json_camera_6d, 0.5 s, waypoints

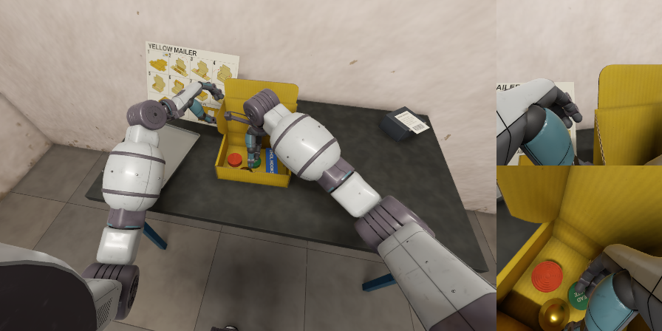R 15 -25 859, -8 89 45, 13 -44 89, 52, tips 22 22 153, 30 93 155, 6 95 155. L -112 -205 803, 64 21 74, -9 98 -19, 71, tips 23 -13 153, 30 -104 154, 6 -104 154. Base. Head 11 54. Camera 1518, 0 -58 -81
{"right": {"position": [0.015, -0.025, 0.859], "rotation": [-0.988, -0.133, 0.080, 0.131, -0.440, 0.889], "gripper": 0.052, "thumb": [0.022, 0.022, 0.153], "index": [0.030, 0.093, 0.155], "middle": [0.006, 0.095, 0.155]}, "left": {"position": [-0.112, -0.205, 0.803], "rotation": [0.761, -0.054, -0.646, -0.094, 0.977, -0.192], "gripper": 0.071, "thumb": [0.023, -0.013, 0.153], "index": [0.030, -0.104, 0.154], "middle": [0.006, -0.104, 0.154]}, "base": [0.000, 0.000, 0.000], "head": [0.200, 0.950]}

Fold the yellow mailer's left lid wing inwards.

{"right": {"position": [0.016, -0.017, 0.868], "rotation": [-0.988, -0.132, 0.083, 0.132, -0.425, 0.895], "gripper": 0.066, "thumb": [0.022, 0.022, 0.153], "index": [0.031, 0.116, 0.154], "middle": [0.006, 0.102, 0.156]}, "left": {"position": [-0.099, -0.192, 0.805], "rotation": [0.716, -0.152, -0.682, -0.077, 0.953, -0.293], "gripper": 0.052, "thumb": [0.021, -0.023, 0.153], "index": [0.030, -0.093, 0.154], "middle": [0.006, -0.094, 0.154]}, "base": [0.000, 0.000, 0.000], "head": [0.199, 0.951]}
